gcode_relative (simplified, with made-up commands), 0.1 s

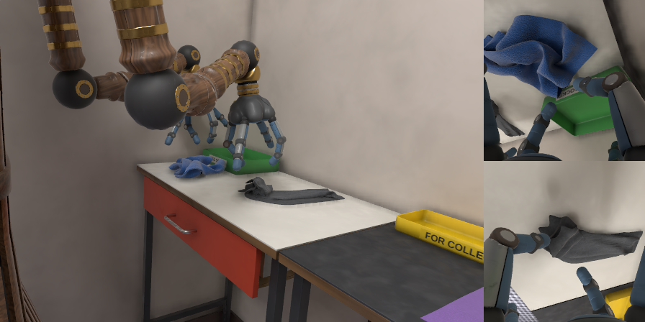R 578 -31 900, 16 -13 -98, 54 -82 19, 70, tips 0 -45 179, 146 0 157, 0 45 179, -146 0 158. L 596 304 906, 17 -17 -97, -18 96 -20, 47, tips 0 33 179, 146 0 158, 0 -33 179, -145 0 159. Base. Camera -59 -829 1096, 58 79 -19, 81 -58 8

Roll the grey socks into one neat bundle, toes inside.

T1 G91 G1 X-2.2 Y4.5 Z-4.2 A-4.5 B-3.0 C-0.3 S70.1
T2 G91 G1 X0.0 Y0.0 Z0.0 A0.0 B0.0 C0.0 S46.4
